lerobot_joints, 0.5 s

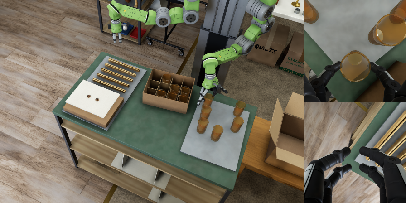R joints 66 -4 70 41 129 136 27, 268 -616 147, 0 0 -100, 81 59 0, 15, tips 19 -15 146, 18 15 147, -18 15 146, -18 -15 147. L joints -26 -35 71 69 24 -125 -153, 436 115 106, 21 27 -94, 79 -62 0, 126, tips 18 98 131, 18 -104 128, -18 -33 148, -18 34 148. Torso joints 774. Base. Camera 1588 208 1482, -56 -23 -79, -42 91 3
{"right_j1.pos": 65.9, "right_j2.pos": -4.3, "right_j3.pos": 69.9, "right_j4.pos": 41.2, "right_j5.pos": 128.9, "right_j6.pos": 136.2, "right_j7.pos": 26.8, "right_grip.pos": 12, "right_thumb_x.pos": 18.7, "right_thumb_y.pos": -15.4, "right_thumb_z.pos": 146.4, "right_index_x.pos": 18.4, "right_index_y.pos": 15.4, "right_index_z.pos": 146.8, "right_middle_x.pos": -18.4, "right_middle_y.pos": 15.2, "right_middle_z.pos": 146.2, "right_ring_x.pos": -18.4, "right_ring_y.pos": -15.2, "right_ring_z.pos": 146.7, "left_j1.pos": -26.2, "left_j2.pos": -34.8, "left_j3.pos": 71.0, "left_j4.pos": 68.9, "left_j5.pos": 23.8, "left_j6.pos": -124.6, "left_j7.pos": -152.7, "left_grip.pos": 100, "left_thumb_x.pos": 18.4, "left_thumb_y.pos": 98.2, "left_thumb_z.pos": 130.8, "left_index_x.pos": 18.4, "left_index_y.pos": -103.6, "left_index_z.pos": 128.0, "left_middle_x.pos": -18.4, "left_middle_y.pos": -32.9, "left_middle_z.pos": 148.1, "left_ring_x.pos": -18.4, "left_ring_y.pos": 34.2, "left_ring_z.pos": 148.3, "t1.pos": 774.0, "forward.pos": 0.0, "left.pos": 0.0, "turn_left.pos": 0.0}

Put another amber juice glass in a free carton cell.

{"right_j1.pos": 66.0, "right_j2.pos": -4.3, "right_j3.pos": 69.9, "right_j4.pos": 41.2, "right_j5.pos": 128.9, "right_j6.pos": 136.2, "right_j7.pos": 26.7, "right_grip.pos": 12, "right_thumb_x.pos": 18.7, "right_thumb_y.pos": -15.5, "right_thumb_z.pos": 146.4, "right_index_x.pos": 18.4, "right_index_y.pos": 15.8, "right_index_z.pos": 146.8, "right_middle_x.pos": -18.4, "right_middle_y.pos": 16.0, "right_middle_z.pos": 146.2, "right_ring_x.pos": -18.4, "right_ring_y.pos": -15.3, "right_ring_z.pos": 146.7, "left_j1.pos": -26.5, "left_j2.pos": -36.5, "left_j3.pos": 77.0, "left_j4.pos": 69.1, "left_j5.pos": 27.9, "left_j6.pos": -131.8, "left_j7.pos": -149.5, "left_grip.pos": 100, "left_thumb_x.pos": 18.4, "left_thumb_y.pos": 98.5, "left_thumb_z.pos": 130.4, "left_index_x.pos": 18.4, "left_index_y.pos": -103.6, "left_index_z.pos": 128.1, "left_middle_x.pos": -18.4, "left_middle_y.pos": -17.6, "left_middle_z.pos": 145.6, "left_ring_x.pos": -18.4, "left_ring_y.pos": 19.4, "left_ring_z.pos": 146.3, "t1.pos": 774.0, "forward.pos": -0.1, "left.pos": 0.0, "turn_left.pos": 0.0}
